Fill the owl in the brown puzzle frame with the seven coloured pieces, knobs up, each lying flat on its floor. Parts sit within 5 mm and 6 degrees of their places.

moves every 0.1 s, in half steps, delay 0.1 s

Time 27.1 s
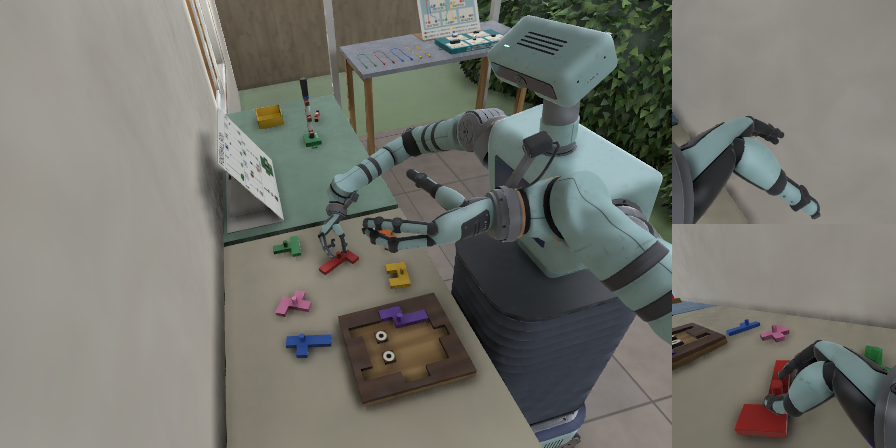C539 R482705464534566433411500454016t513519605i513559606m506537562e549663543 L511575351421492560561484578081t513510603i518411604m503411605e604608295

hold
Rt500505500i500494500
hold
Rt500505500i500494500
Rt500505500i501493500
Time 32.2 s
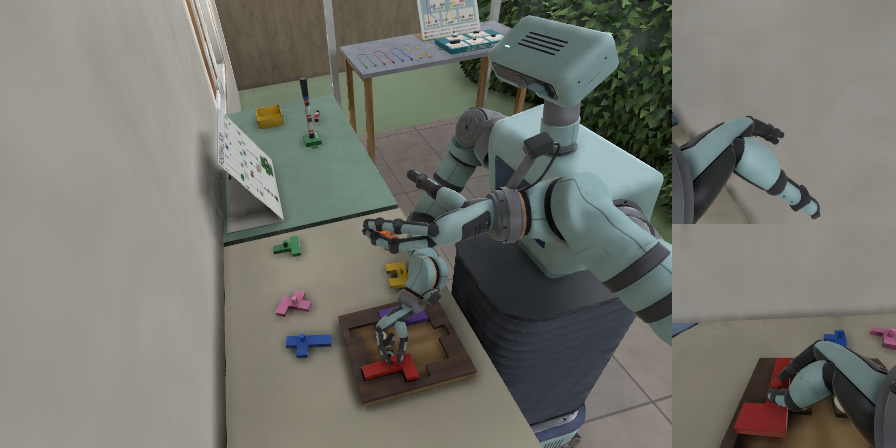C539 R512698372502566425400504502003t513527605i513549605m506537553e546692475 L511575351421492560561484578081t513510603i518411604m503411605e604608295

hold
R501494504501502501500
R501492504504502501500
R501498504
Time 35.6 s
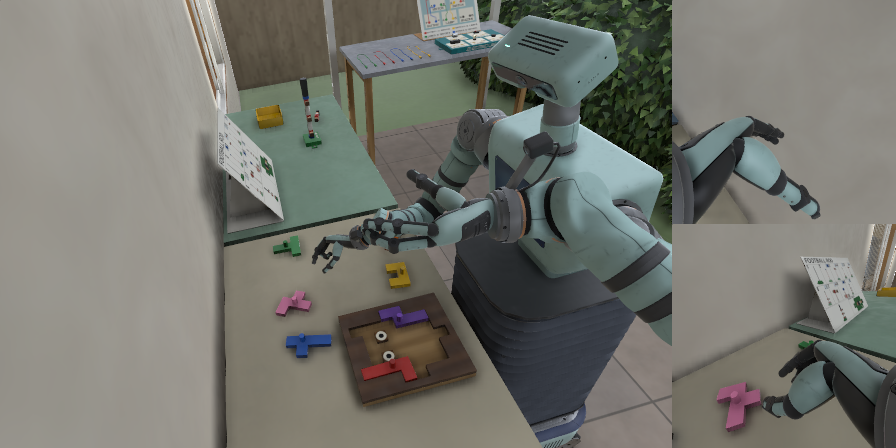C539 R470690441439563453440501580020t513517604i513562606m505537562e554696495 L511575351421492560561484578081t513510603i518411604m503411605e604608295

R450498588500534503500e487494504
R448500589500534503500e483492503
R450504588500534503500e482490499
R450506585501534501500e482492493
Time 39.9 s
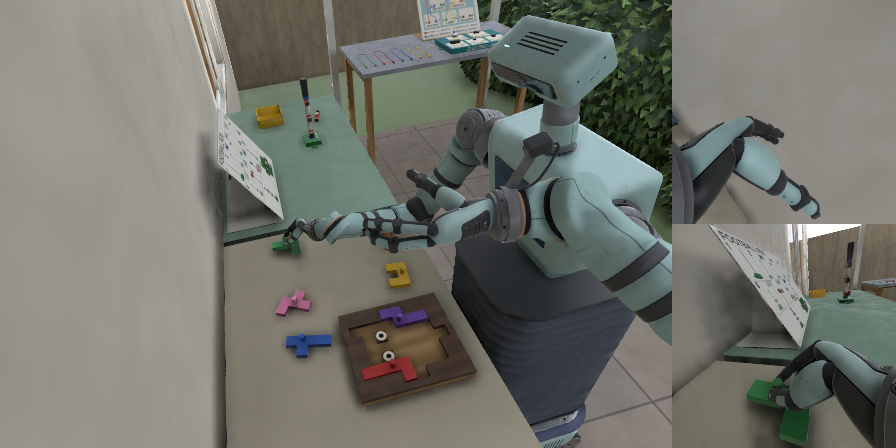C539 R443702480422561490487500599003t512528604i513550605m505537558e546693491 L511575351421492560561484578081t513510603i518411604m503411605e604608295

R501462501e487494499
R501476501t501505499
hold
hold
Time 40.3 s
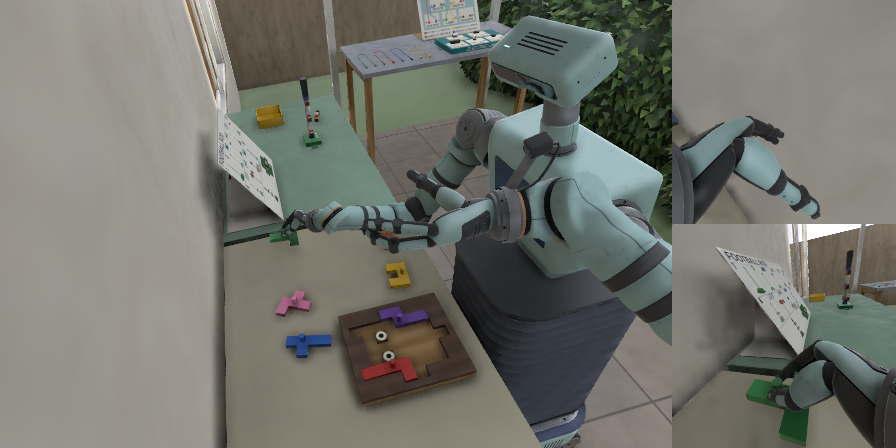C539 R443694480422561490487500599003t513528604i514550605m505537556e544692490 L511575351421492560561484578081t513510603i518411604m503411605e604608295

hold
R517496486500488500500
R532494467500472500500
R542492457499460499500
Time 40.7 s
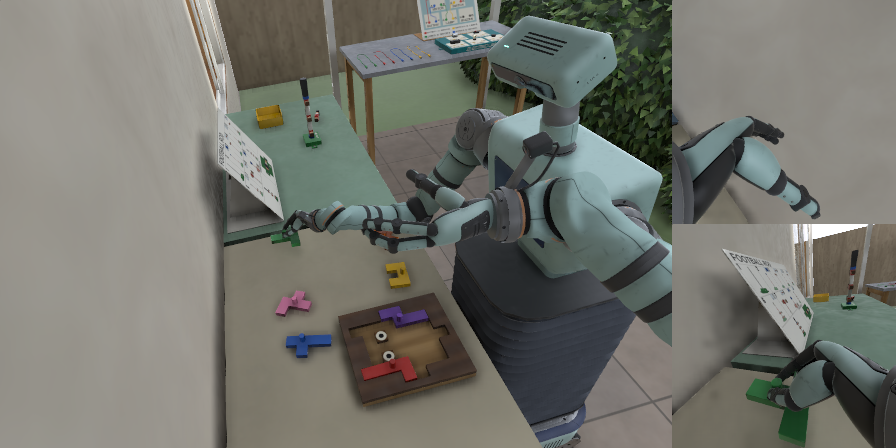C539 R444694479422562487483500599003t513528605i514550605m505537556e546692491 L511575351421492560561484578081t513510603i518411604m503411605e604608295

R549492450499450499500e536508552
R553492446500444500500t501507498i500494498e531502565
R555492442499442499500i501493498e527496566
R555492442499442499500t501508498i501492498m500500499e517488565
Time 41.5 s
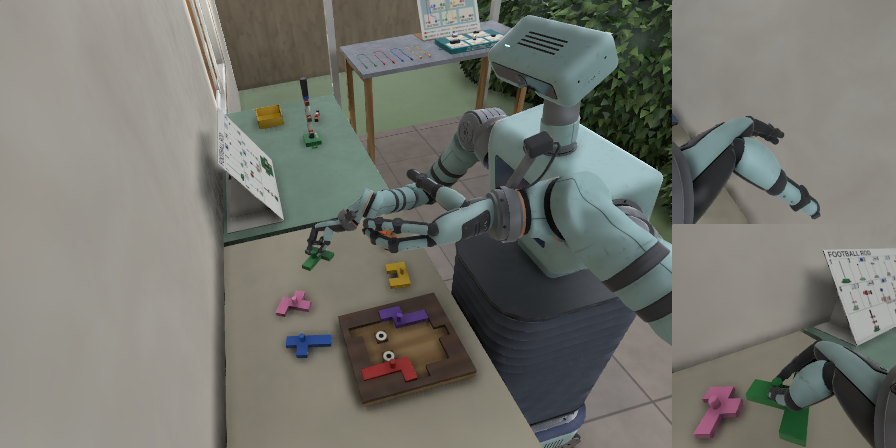C539 R467691452456563436418500557002t513529604i513550606m505537555e556691515 L511575351421492561561484578081t513510603i518411604m503411605e604608295

R555494439499440499500e472458551
R553494437499440499500e465454541
R553496437501440499500e455452531
R553496437501440499500
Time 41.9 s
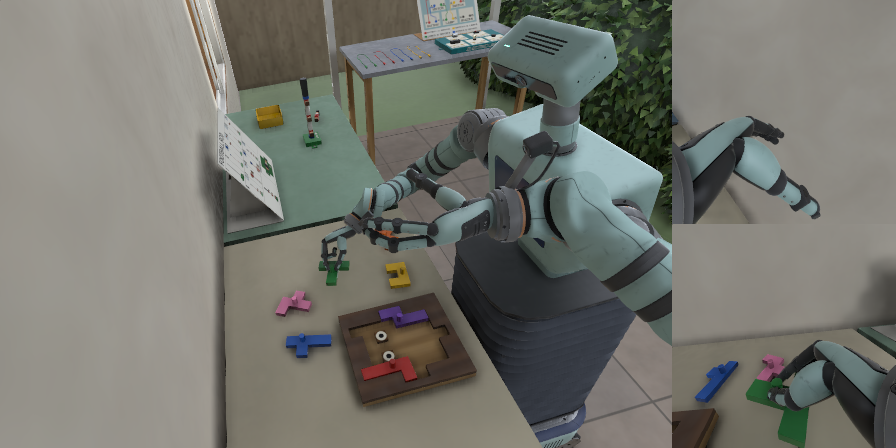C539 R481691436492564424401500511003t513528604i513550606m505537553e551683525 L511575351421492560561484578081t513510603i518411604m503411605e604608295

R552496436500440497500
R551494435501442499500
R552496436500442500500
R553494435500440500500
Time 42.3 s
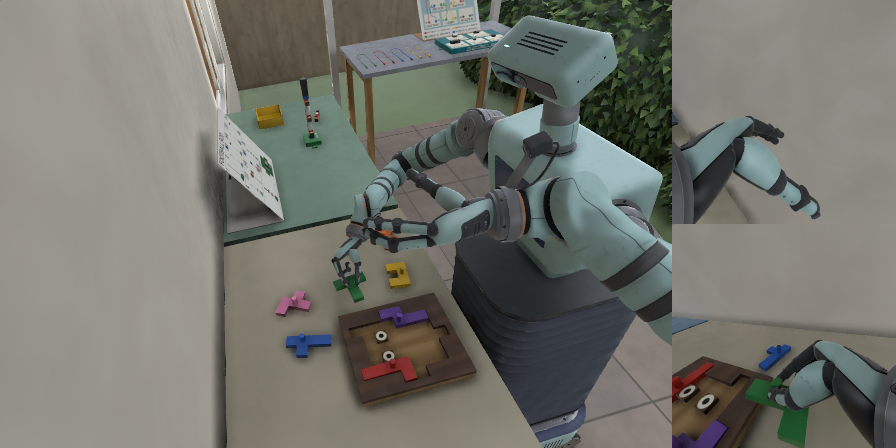C539 R494691421526565429406501467003t513528605i513550606m505537553e539673526 L511575351421492560561484578081t513510603i518411604m503411605e604608295

R552494433501440499500
R552494433503442500500e443480438
R553494432501442501500e453494425
R555494430500442500500e458498414
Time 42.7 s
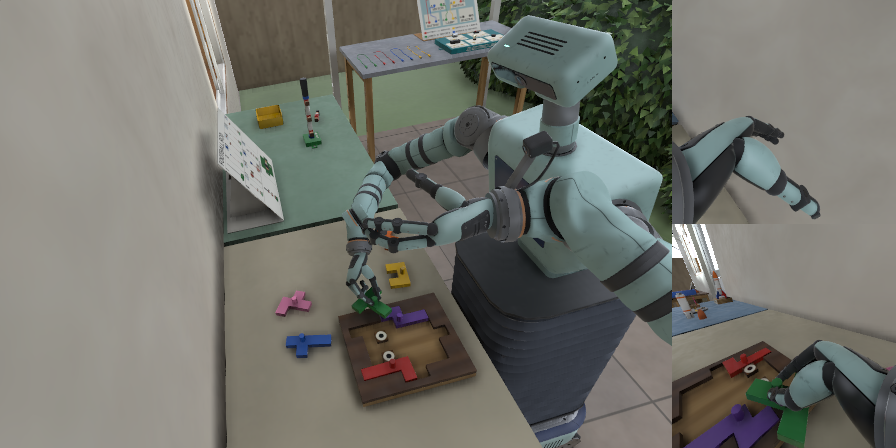C539 R506691406554566448429502429003t513528605i513550606m505537553e526667517 L511575351421492560561484578081t513510603i518411604m503411605e604608295

R555494430501442501500e463498404
R555494430501442501500
R555496430501442501500
R553498435501446501500
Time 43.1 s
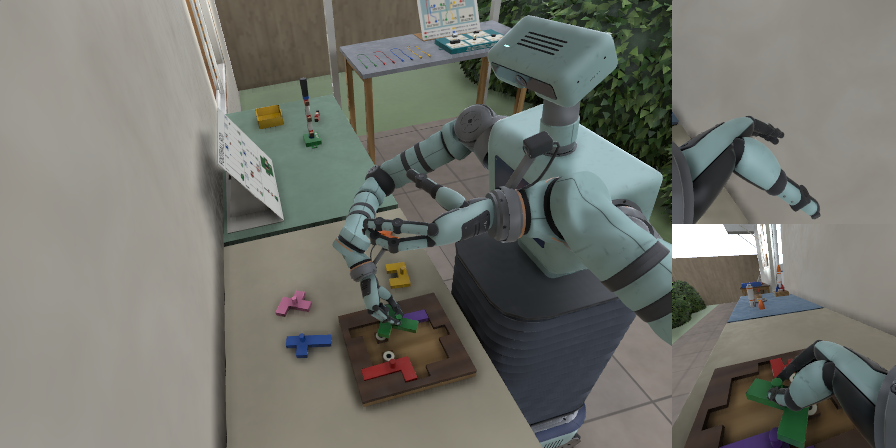C539 R519691391571567477467502405003t513528605i513550606m505537553e518666496 L511575351421492560561484578081t513510603i518411604m503411605e604608295

R552500439500450503500
R546506447500456503500
R537512457500464503500
R524518473500474503500
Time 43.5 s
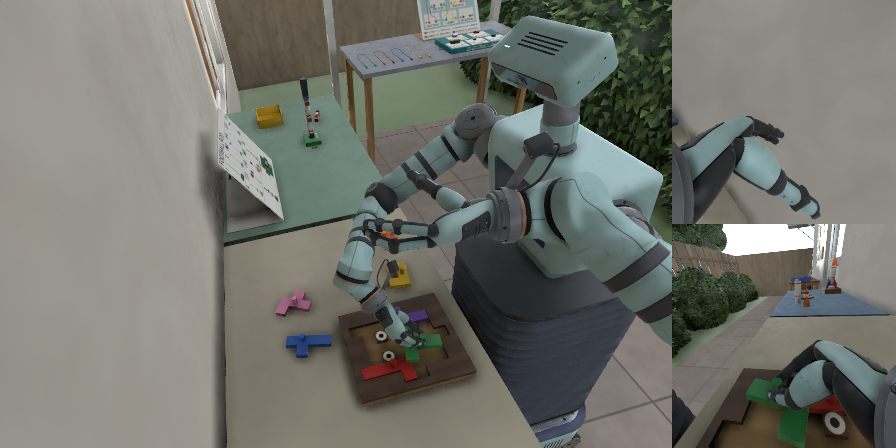C539 R529692380574567502501503400003t513528605i513550606m505537553e516664472 L511575351421492560561484578081t513510603i518411604m503411605e604608295

R514524489500482500500
R506514497500492500500
R501502501
Rt501508498i501493498
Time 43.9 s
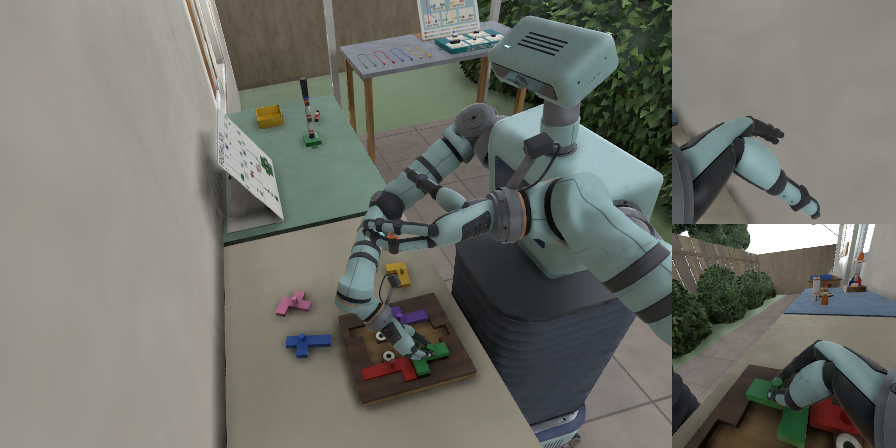C539 R532697376573567513516503401003t513528605i513550606m505537553e519664462 L511575351421492560561484578081t513510603i518411604m503411605e604608295

Rt501505499i501496499
R501496501499500501500m500500502
R501500501497496503500
R503504503494494503500t500505499m500500503
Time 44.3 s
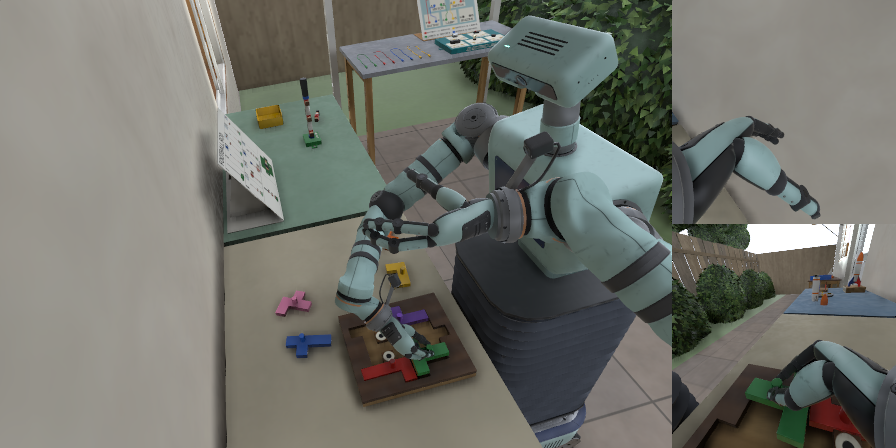C539 R532697376572568513515503401003t513528605i513550606m505537554e519664462 L511575351421492560561484578081t513510603i518411604m503411605e604608295

R501506504
R500506503
R501508501
R503510500
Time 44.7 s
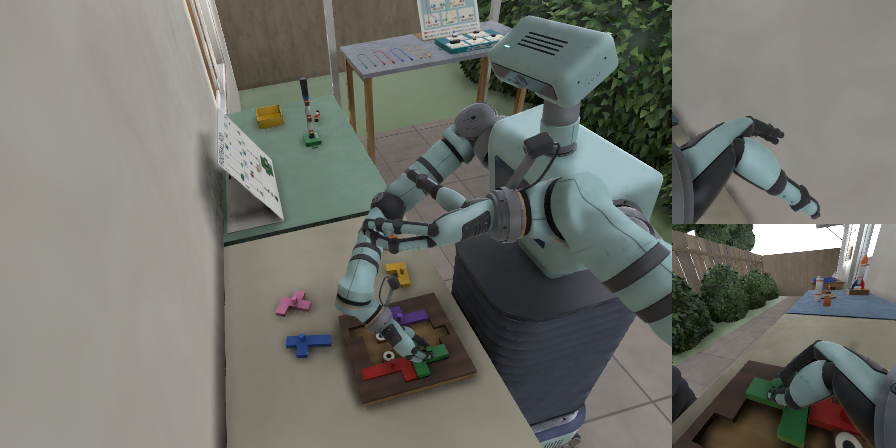C539 R532699376571569513518500402003t513528605i514550606m505537556e520664461 L511575351421492560561484578081t513510603i518411604m503411605e604608295

R503510500
R503508500
hold
hold
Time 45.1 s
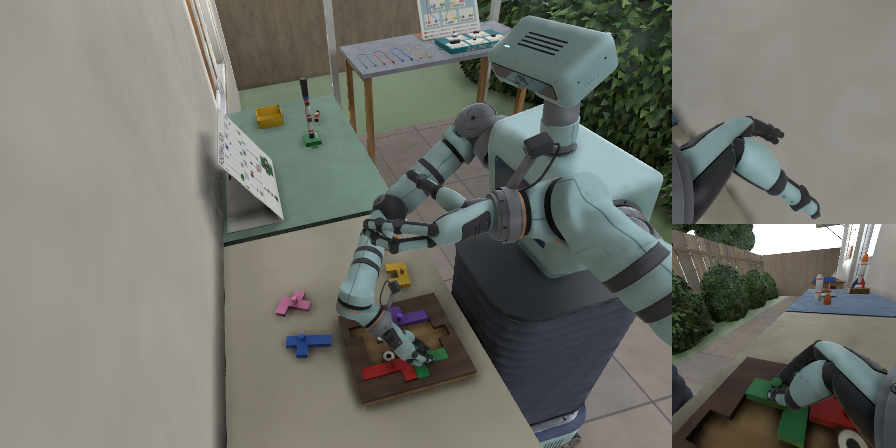C539 R532702376571569513518500402003t513528605i514550606m505537557e521665460 L511575351421492560561484578081t513510603i518411604m503411605e604608295

Rt500504499i500497499
Rt500501500i500499500
Rt500499500i500501500
R500494503t500498500i500501500
R500474506500502500500t500498500i500502500
R496452513500506500500t500497500i500503500
R487446533499518499500t500495500i500506500m500500501
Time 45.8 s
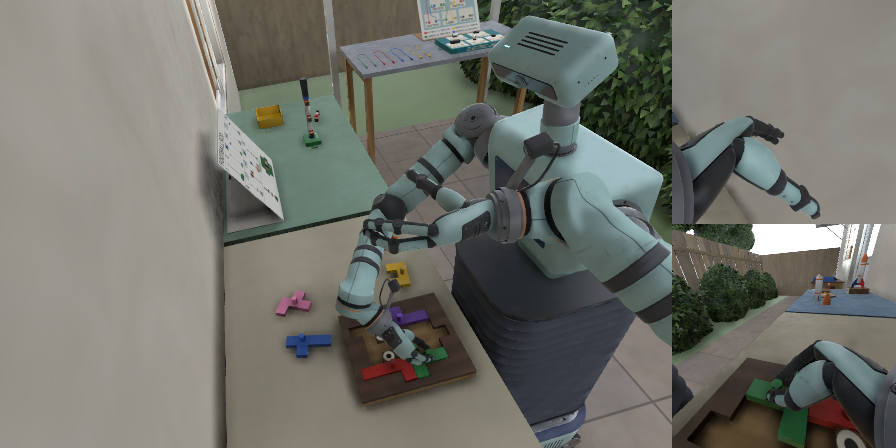C539 R532700376571569513517501402006t513526605i513552606m505537557e520665461 L511575351421492560561484578081t513510603i518411604m503411605e604608295

R479452558499532499500t500491499i500510499m500499503
R471464581499544499500i499508499
R464476594500548497500m500499503
R461482599499550496500t500498500m500500503
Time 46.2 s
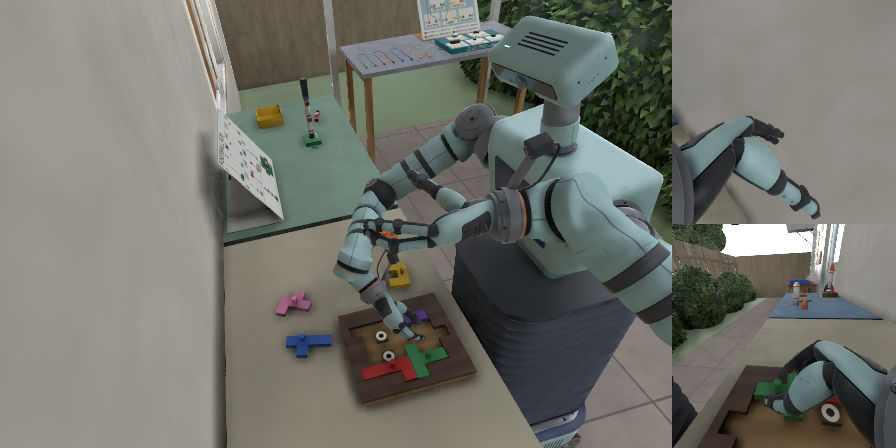C539 R527690387572569496494500400017t513519605i513560605m505536559e516665482 L511575351421492561561484578081t513510603i518411604m503411605e604608295

R461486599499552496500
R462488601500552497500
R462490601500550497500
R462490601497550497500m500500501
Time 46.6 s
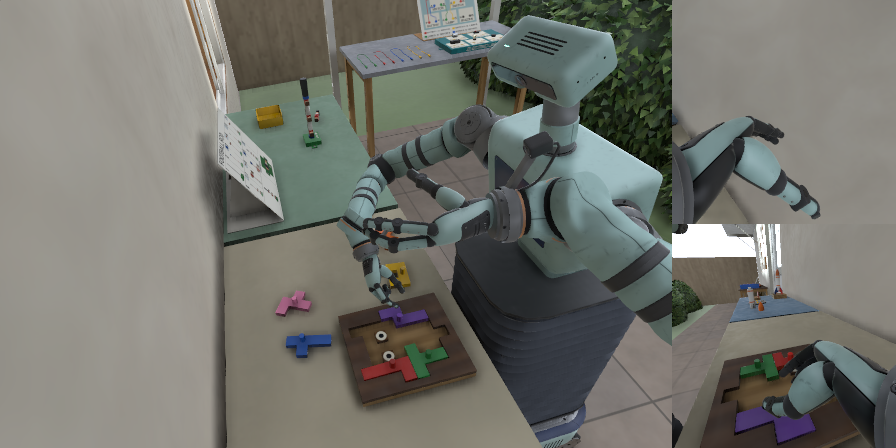C539 R518687408566568467456500410020t513517604i513562605m505536562e522664513 L511575351421492561561484578081t513510603i518411604m503411605e605608295

R462490601497552497500
R462490598500552497500
R464488596499550499500
R464488596499552499500e570462572
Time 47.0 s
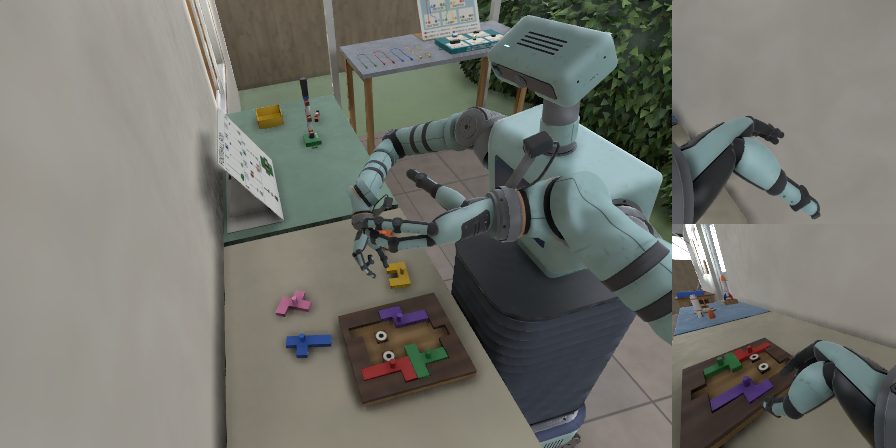C539 R510685426551567446427500431020t513517605i513562605m505536562e535657536 L511575351421492561561484578081t513510603i518411604m503411605e604608295

R464490596499552499500
R465492595499552499500
R464490594497552500500
R464490594497552500500e575502529
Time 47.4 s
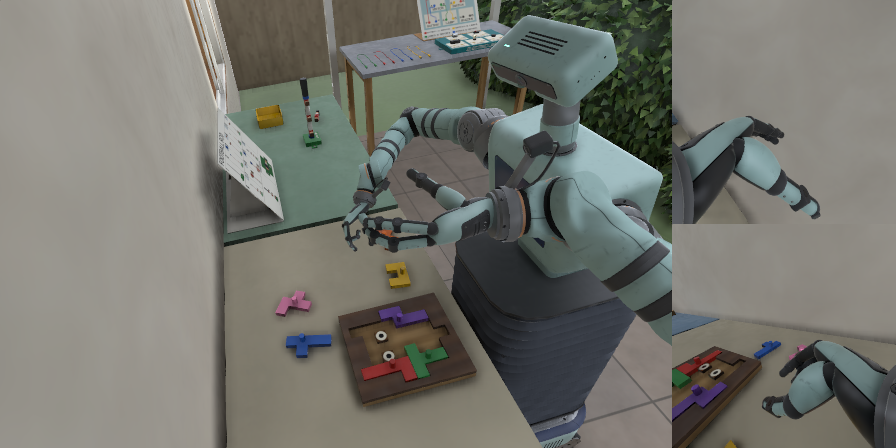C539 R500683450523566428405500469020t513517605i513562605m505536563e551648551 L511575351421492561561484578081t513510603i518411604m503411605e604608295

R465492589500550500500e572524518
R469492579500544500500e561530510
R474492569499540501500e550528504
R478494557499530501500e537524500
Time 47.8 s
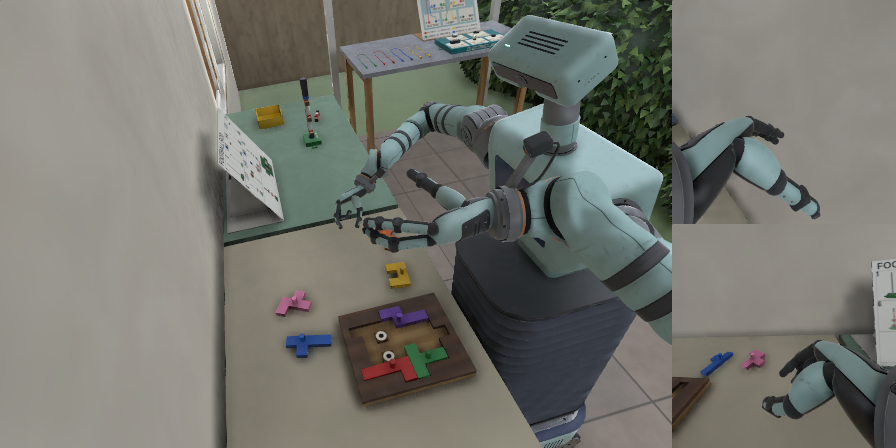C539 R491681469497565424400500504020t513517605i513562605m505536563e566649556 L511575352421492561561484578081t513510603i518411604m503411605e604608295

R482496544500520500500e523514500
R490498527500512500500e511506500
hold
hold
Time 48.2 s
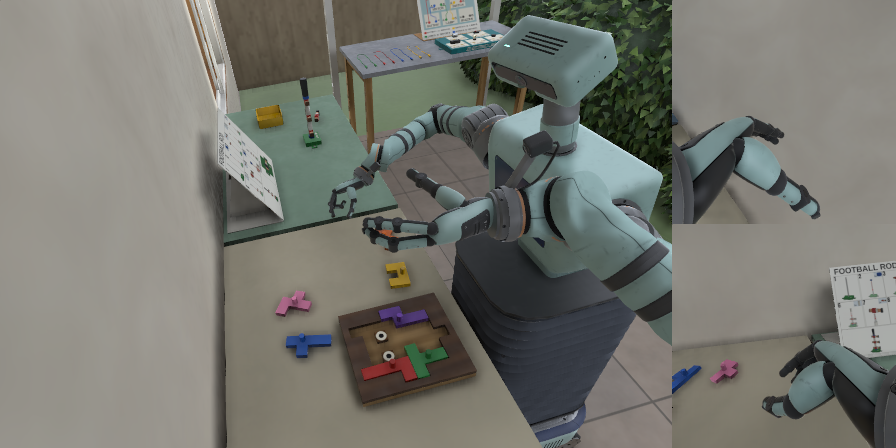C539 R487680478484564425402500521020t513517605i513562605m505536563e572651556 L511575351421492560561484578081t513510603i518411604m503411605e604608295

hold
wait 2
R501496499
hold
hold
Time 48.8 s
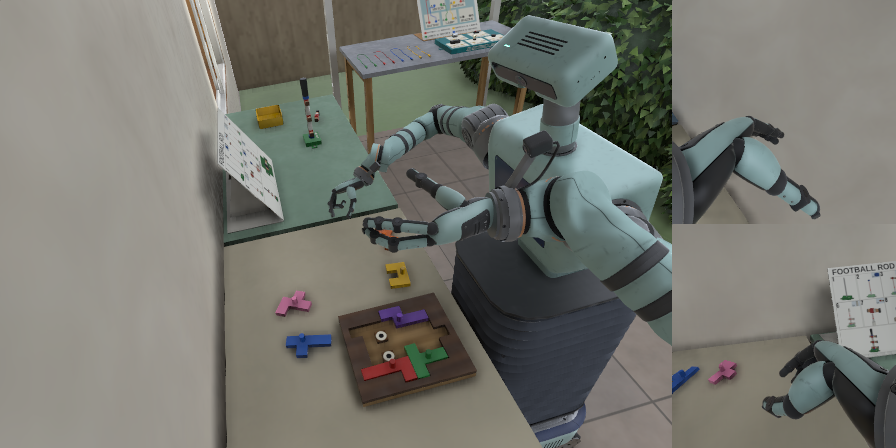C539 R487680478484564425402500521020t513517605i513562605m505536563e572652556 L511575351421492560561484578081t513510603i518411604m503411605e604608295

R503496500
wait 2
Li499500500m500506500
Li498500500m500528495
Li496500500m501547477
Li496500500m502544463
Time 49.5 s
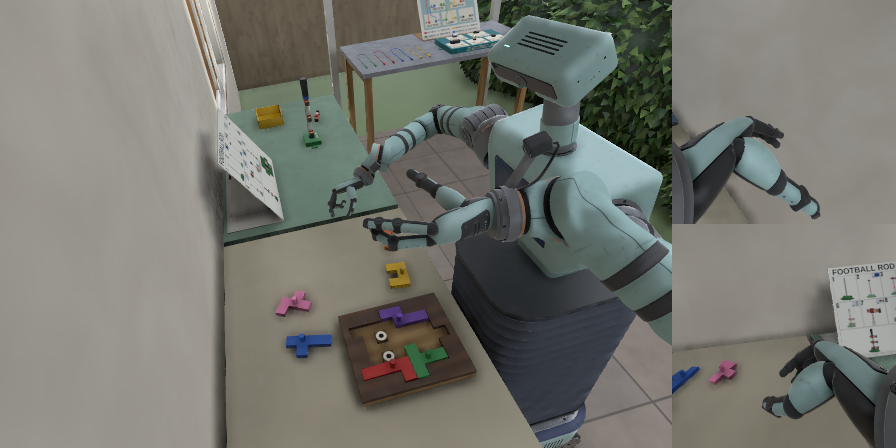C539 R487680478484564425402500521020t513517605i513562605m505536563e572652556 L511575351421492560561484578079t513510603i517411604m503427604e604608295

Lm503526466
hold
Lm500502493
Lm500501495
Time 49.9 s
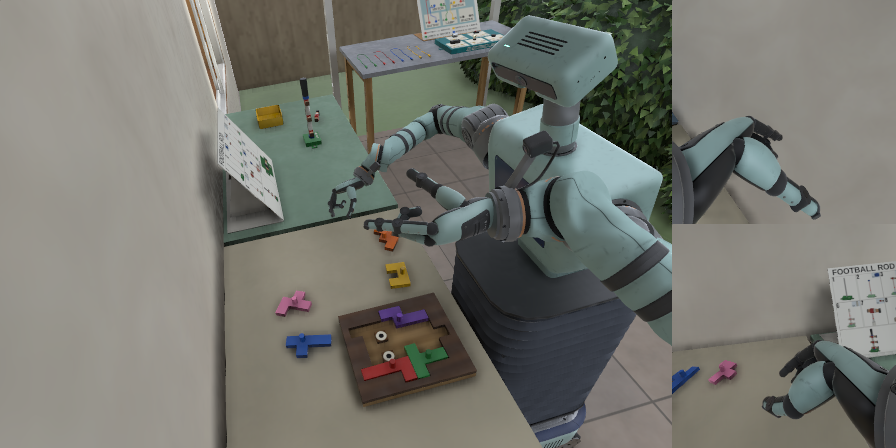C539 R487680478484564425402500521020t513517605i513562605m505536563e572652556 L511575351421492560561484578060t513511603i513412604m505463567e604608295

hold
L501500501503502500500m500500497
L496506507511508494500
L492512514524514490500e484512499
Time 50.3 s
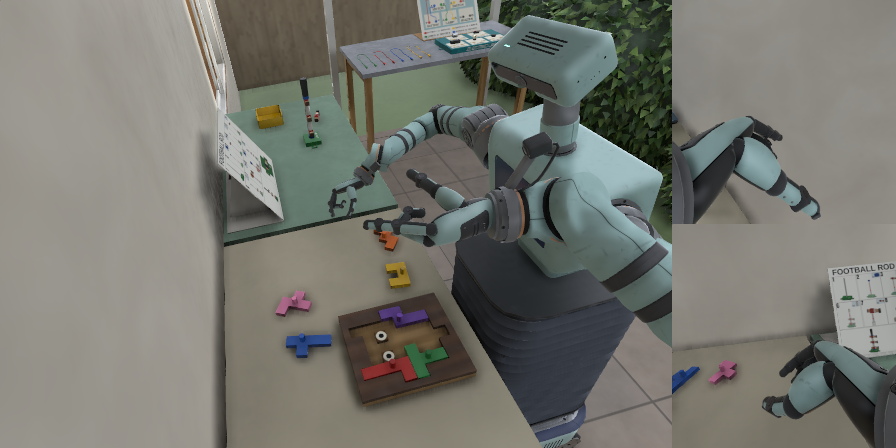C539 R487680478484564425402500521020t513517605i513562605m505536563e572652556 L511576352422492561562482576060t513511603i513412604m505464563e604608295

L487520521535520487500e486516497
L485526530547526481500e476528496
L482526535561532476500e467534496
L482524541573538471500e465540499
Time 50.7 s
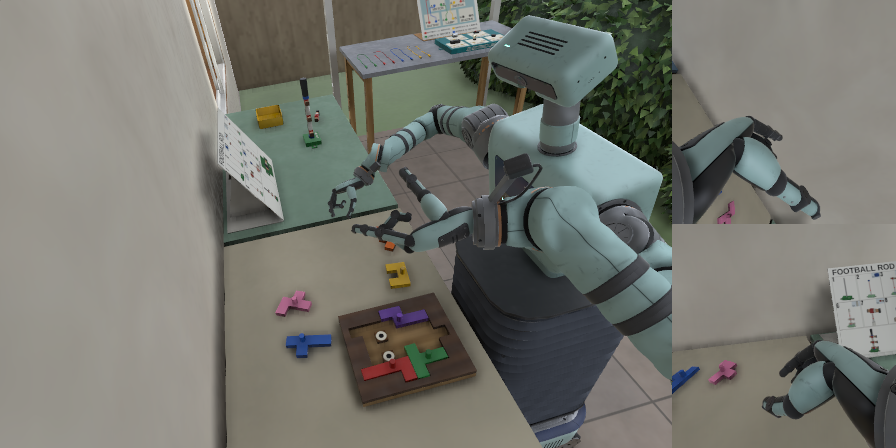C539 R487680478484564425402500521020t513517605i513562605m505536563e572652556 L508580357430483569568457559060t513511603i513412604m505463563e600612295

L483520543587542466500e463548500
L483514540600544458500e459554504
L482504533613544454500e458560509
L476498521623542450500e455566514
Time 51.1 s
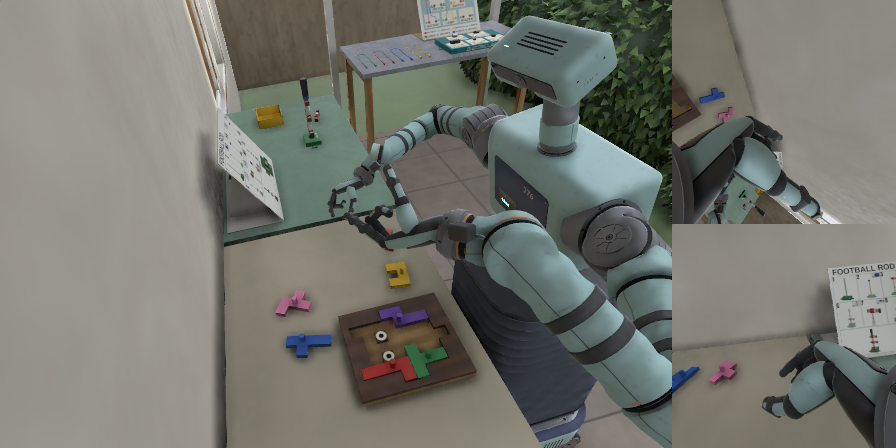C539 R487680478484564425402500521020t513517605i513562605m505536563e572652556 L504584366443453567560420495060t513511603i513412604m505463563e591622295

L466498506630542443500e452572520
L452500486637542436500e452576526
L436514471642538430500e455580531
L423534458647534426500e456582538
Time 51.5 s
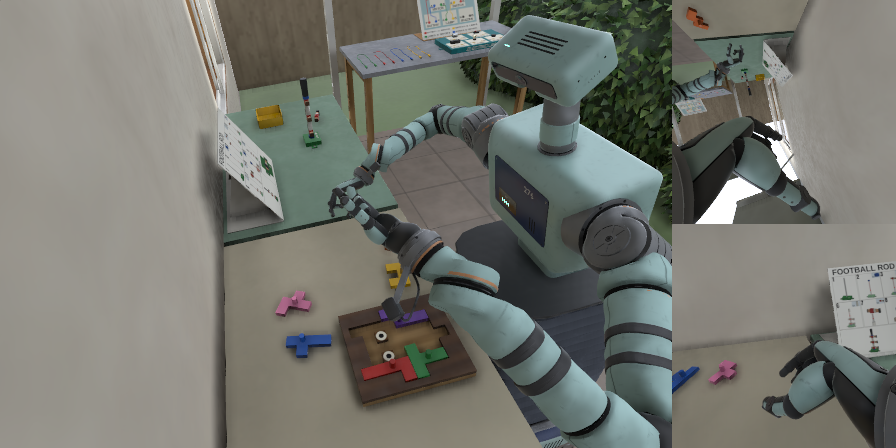C539 R487680478484564425402500521020t513517605i513562605m505536563e572652556 L495583366430433525512454412060t513511603i513412604m505463563e581637299

L413562454648532421500e462582544
L408592457645528419500e466578551
L408626468640524416500e471576555
L414652488635520414500
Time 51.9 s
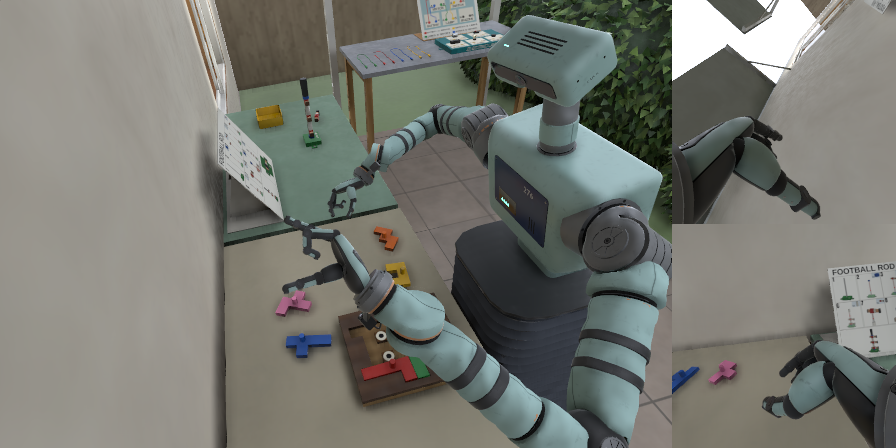C539 R487680478484564425402500521020t513517605i513562605m505536563e572652556 L472603355401490493498572430060t513511603i513412604m505463563e573654308

L429668512628516413500
L449674534617512413500
L469670551603508416500
L488654561589506422500
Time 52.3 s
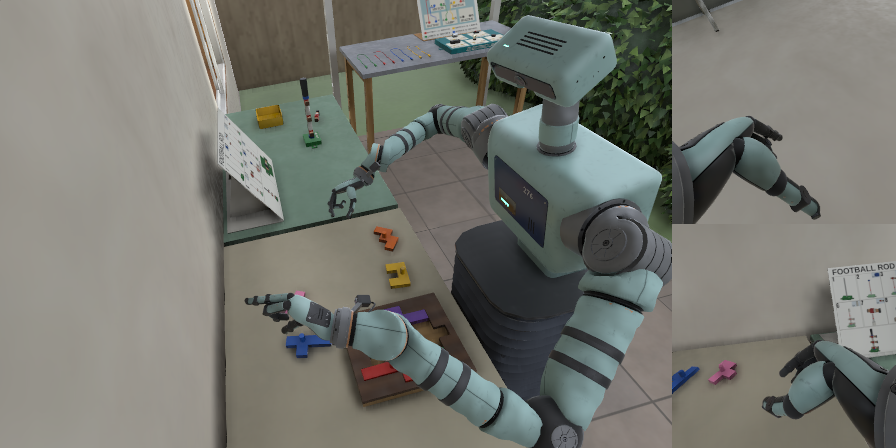C539 R487680478484564425402500521020t513517605i513562605m505536563e572652556 L458642360416548525552585510060t513511603i513412604m505463563e569668321

L503636565575504427500e490528541
L515612565562504435500e490518533
L522590561551504443500e492514528
L523570554538502453500
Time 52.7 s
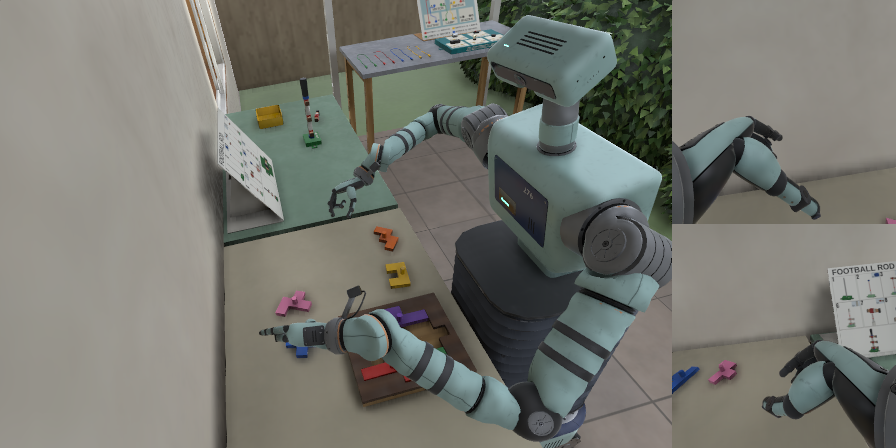C539 R487680478484564425402500521020t513517605i513562605m505536563e572652556 L460672376448562559585531542060t513511603i513412604m505463563e567676331

L520550542527502464500
L516532530518502476500
L510514515511502486500
L506502503
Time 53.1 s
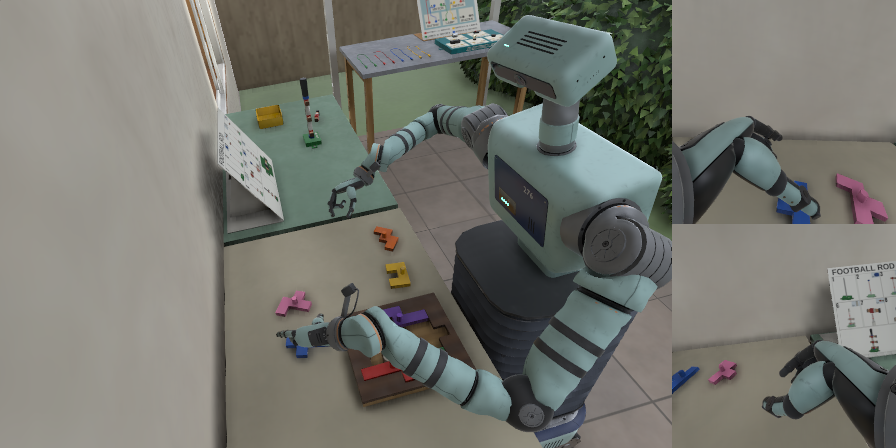C539 R487680478484564425402500521020t513517605i513562605m505536563e572652556 L464682385464560572590501544060t513511603i513412604m505463563e566679336

hold
hold
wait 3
L503494497
hold
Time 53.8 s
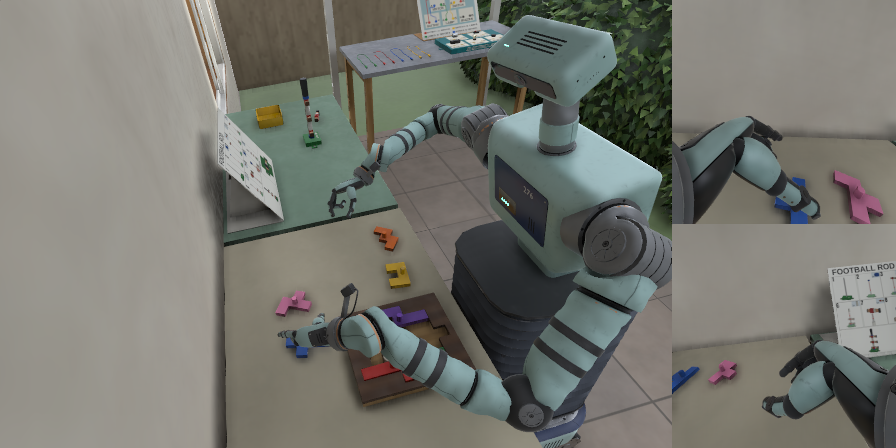C539 R487680478484564425402500521020t513517605i513562605m505536563e572652556 L464682385465560572590500544060t513511603i513412604m505463563e566679336

L504494499
L504496499
hold
L503500500t500498501i500503501
L499518507t500492501i500508501
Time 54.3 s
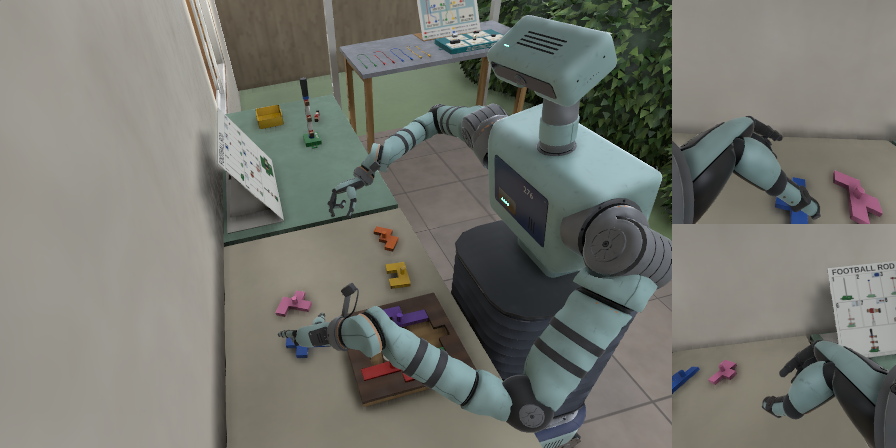C539 R487680478484564425402500521020t513517605i513562605m505536563e572652556 L464682385465560572590500544060t513511603i513412604m505463563e566679335

L494540517t500489501i500512501
L490558524t500488501i500511500
L489568528
L492564526t500494499i500506499
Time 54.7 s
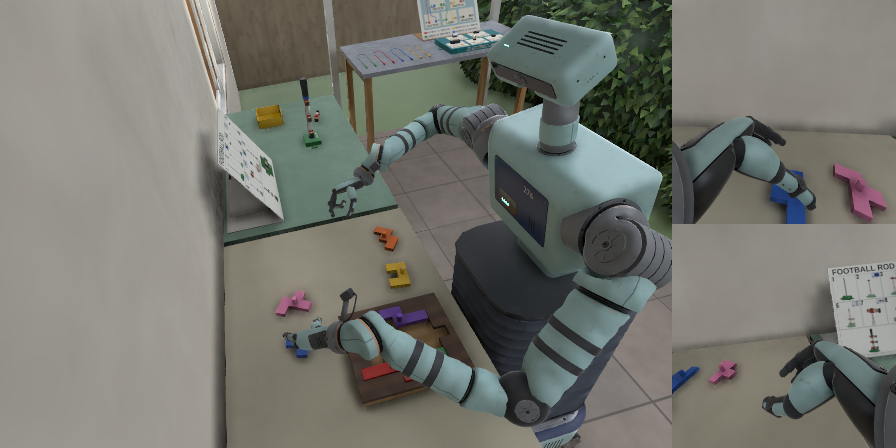C539 R487680478484564425402500521020t513517605i513562605m505536563e572652556 L463691388465560572590500544045t513501605i513425606m505463563e566681339

L494554520499500499500t500496498i500510499
L497540511t500493499i500511500
L500528503t500490500i500510500
L503514500t500489500i500505500
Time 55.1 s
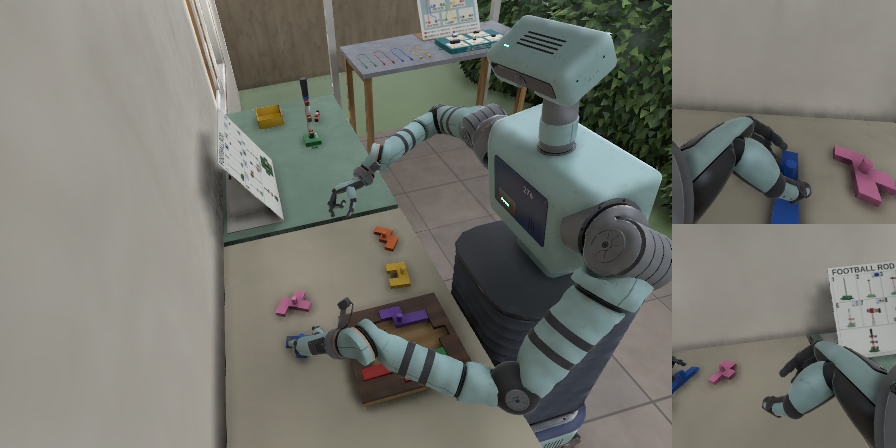C539 R487680478484564425402500521020t513517605i513562605m505536563e572652556 L461704393466560572590500543032t513493604i513435605m505463563e566683345

Lt500497500i500501500
Lt500494499i500508498m500500499
Lt500499500i500501500m499500500
Lt500496500i500503500m499500500
